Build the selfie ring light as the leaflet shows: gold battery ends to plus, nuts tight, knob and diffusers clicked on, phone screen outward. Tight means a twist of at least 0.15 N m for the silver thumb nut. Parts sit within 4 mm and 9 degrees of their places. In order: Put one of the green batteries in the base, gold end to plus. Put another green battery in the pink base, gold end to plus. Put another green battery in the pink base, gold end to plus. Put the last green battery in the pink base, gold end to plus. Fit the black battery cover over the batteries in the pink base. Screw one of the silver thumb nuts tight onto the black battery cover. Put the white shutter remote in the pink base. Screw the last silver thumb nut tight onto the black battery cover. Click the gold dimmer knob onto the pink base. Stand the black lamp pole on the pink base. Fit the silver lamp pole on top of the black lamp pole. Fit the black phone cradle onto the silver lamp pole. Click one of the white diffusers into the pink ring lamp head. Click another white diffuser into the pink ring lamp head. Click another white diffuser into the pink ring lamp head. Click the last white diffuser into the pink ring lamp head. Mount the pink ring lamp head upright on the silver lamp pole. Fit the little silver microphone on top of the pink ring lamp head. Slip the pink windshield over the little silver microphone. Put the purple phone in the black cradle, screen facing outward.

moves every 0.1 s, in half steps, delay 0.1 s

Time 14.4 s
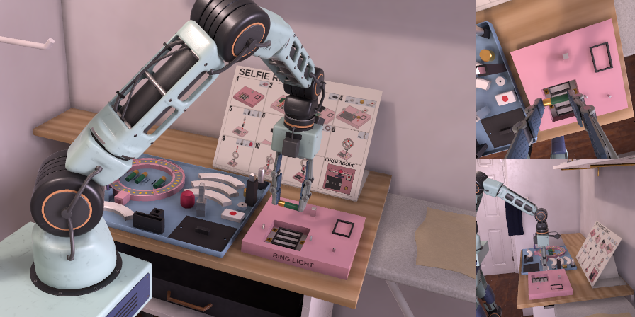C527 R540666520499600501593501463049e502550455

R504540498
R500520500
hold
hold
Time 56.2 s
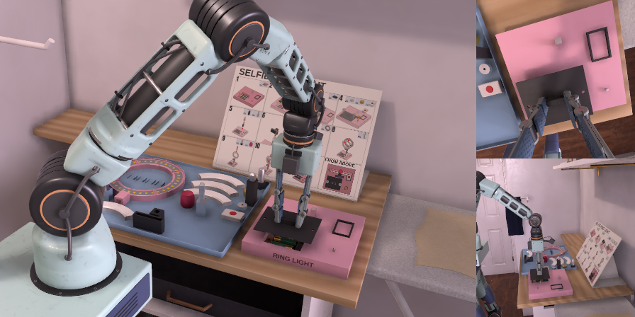C527 R538667513500600500593500464035e499547451

R500512500
R498522500
R498522500
R500516502
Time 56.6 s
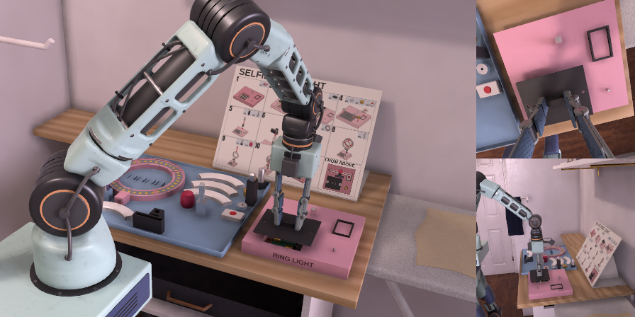C527 R538670513500600500593500464035e501548452

R500512500
R500512500
R500512500
R500510500
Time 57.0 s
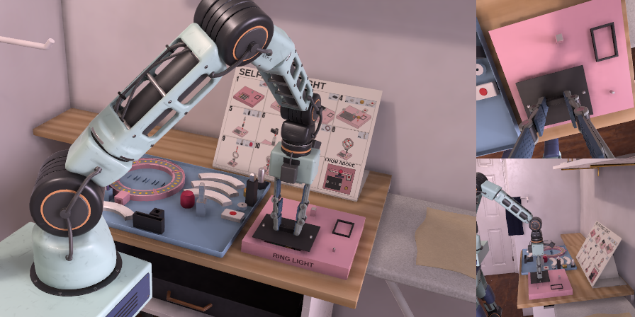C527 R537673513500600500593500464035e502549453

R500506500
hold
hold
R500500500500500500511
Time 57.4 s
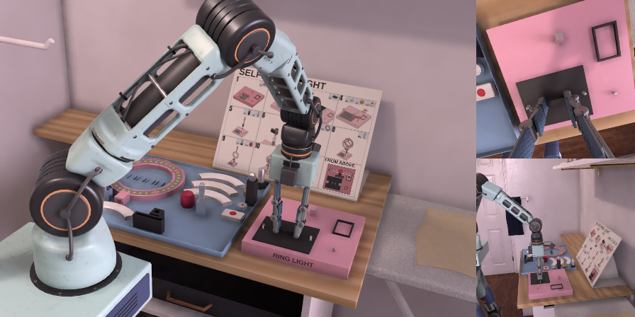C527 R538674513500600500593500464035e502550453

hold
hold
hold
hold
hold
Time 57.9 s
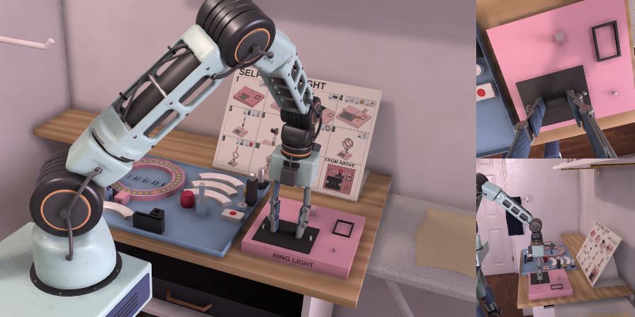C527 R537674513500600500593500464046e502550453

R500482500
R496464502500498500490
R472460505500490500500
R444468511500480500500
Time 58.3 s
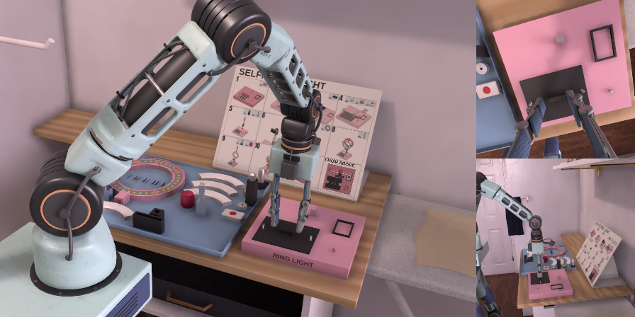C527 R535668513500600500594500467037e499546452

R418484516500470500500
R404496520500464500500e472478503
R398502520500462500500
R395502522500460502500
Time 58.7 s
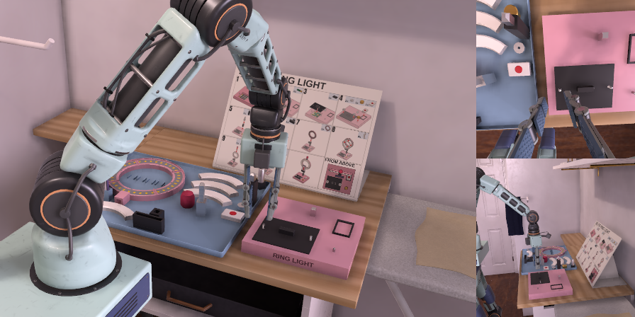C527 R515666517500600500600500492036e491541453

R395502522498460502500
R397502522498462502500
R395502522500462502500
R395502522500462502500e482494518
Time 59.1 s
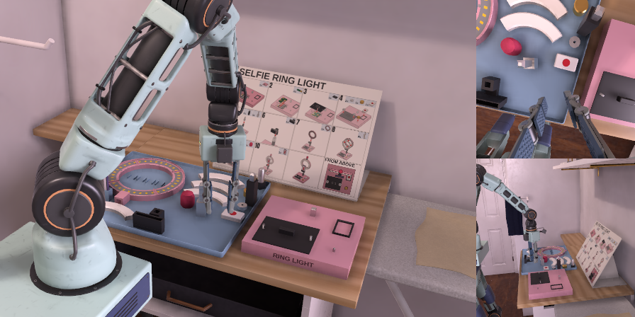C527 R493667522500600500598500521036e485538457

R397502522500462500500e484498520
R397502522500460502500e483498526
R398502520500460502500e483500530
R393502522500462502500e485502534
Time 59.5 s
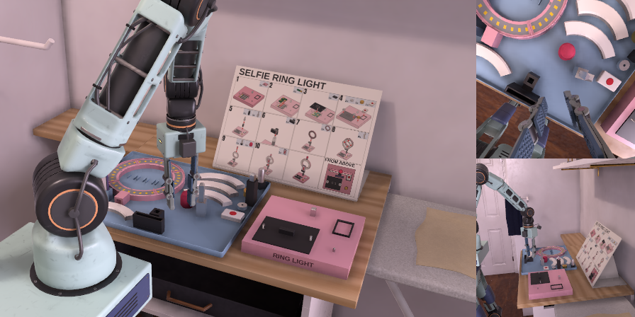C527 R470667527500600500587500549036e481537463

R396502520500462502500e485506538
R395500522500462502500e485508542
R397502522500462502500e485512546
R397502522500462502500e483514550
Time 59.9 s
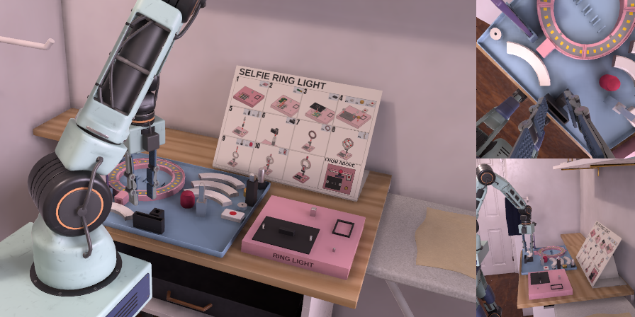C527 R447667531500600499570500572036e477539472

R396502520500460500500e479516554
R395502522502460500500e477520555
R395506524502462502500
R401512526500466502500
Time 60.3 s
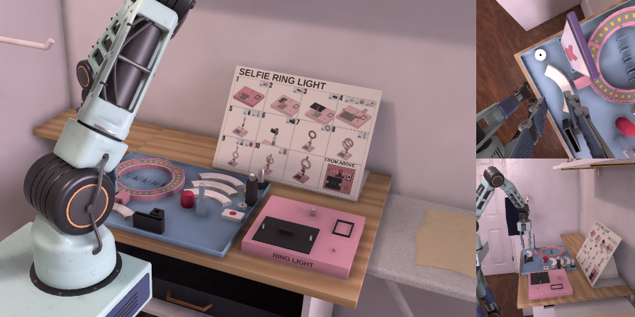C527 R425668536500600500546500589036e471544485

R419524532500474502500
R435534537500482502500
R461534531
R479526524502498500500
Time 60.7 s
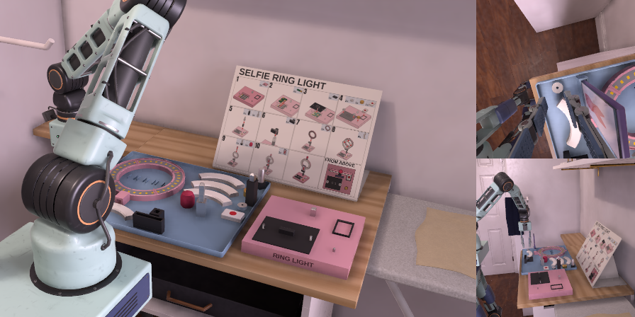C527 R410675543500600499533501594036e465552498

R492512512
R498504504
R502500500
hold
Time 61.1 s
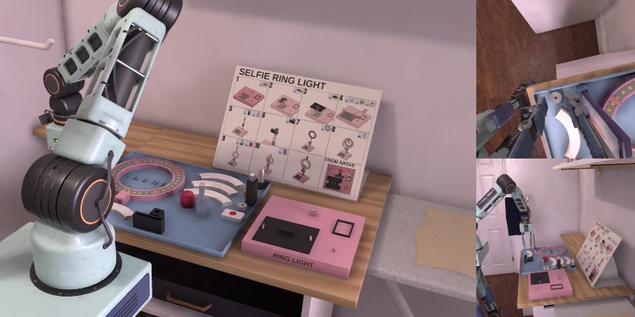C527 R409676544500600499533500595036e464553500

R500502500
R500512500
R500522500
R500524500
